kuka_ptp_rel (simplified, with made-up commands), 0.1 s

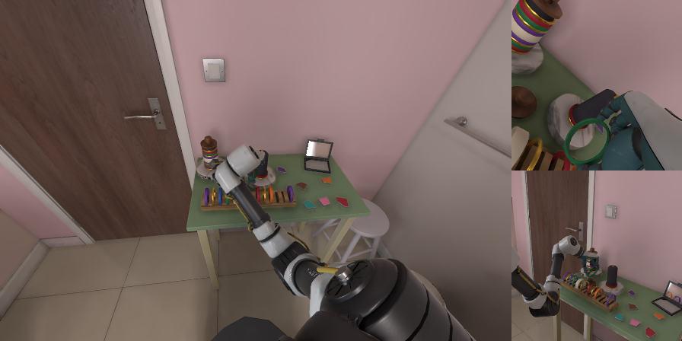R joints 24 19 103 -20 -92 30, 504 -442 152, -1 -29 -96, 73 -65 19, 41, tips 15 9 124, 15 86 126, 6 44 63, -10 42 56, -22 41 51. Torso joints 302. Head -41 38. Camera 90 -61 650, 55 -52 -66, -66 -75 4

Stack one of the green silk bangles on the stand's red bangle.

PTP_REL {A1 -0.48, A2 4.22, A3 0.65, A4 6.76, A5 0.69, A6 4.35}
GRIP(26.5)
SET_ring({ring_x 0.4, ring_y 1.7, ring_z -0.8})
